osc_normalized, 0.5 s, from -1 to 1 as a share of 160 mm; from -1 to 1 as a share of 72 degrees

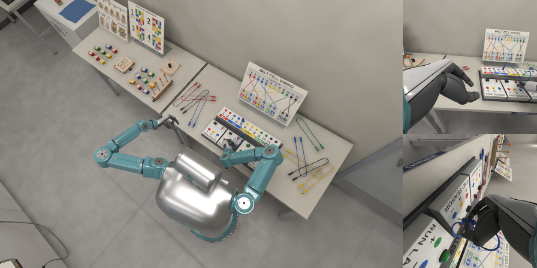R 459 -41 897, 67 -39 -63, 46 89 -7, 2, tips 18 34 106, 19 56 108, 6 45 62. L 377 323 1060, 6 -70 -71, -100 -9 0, 9, tips 15 -29 125, 15 -64 126, 6 -44 75. Base. Camera -71 -246 2387, 31 27 -91, 41 -90 -13

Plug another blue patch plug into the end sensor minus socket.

[-0.004, 0.010, -0.041, 0.077, -0.010, -0.053, 1.00, 0.000, 0.000, 0.000, 0.000, 0.000, 0.000, 0.000, 0.000, 0.000, 0.000, 0.000, 0.000, 0.000, 0.000, 0.000, 0.81, 0.000, 0.000, 0.000, 0.000, 0.000, 0.000, 0.000, 0.000, 0.000, 0.000, 0.000, 0.000]
